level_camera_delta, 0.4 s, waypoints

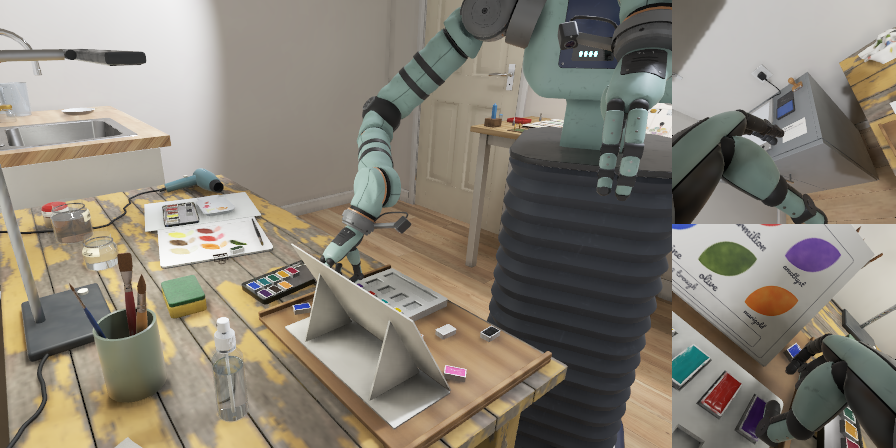R 5 429 739, 3 100 -4, -85 1 -53, 23, tips 14 15 91, 13 64 91, 5 37 56. L 266 119 426, 0 100 0, 48 0 88, 81, tips 13 10 103, 18 -89 104, 3 -89 105. Base. Camera 1209, 0 37 93, 100 1 0

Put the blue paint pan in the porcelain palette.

R428500466490530496500t500500500i500500500m500500505 L500500500500500500500 B500500500
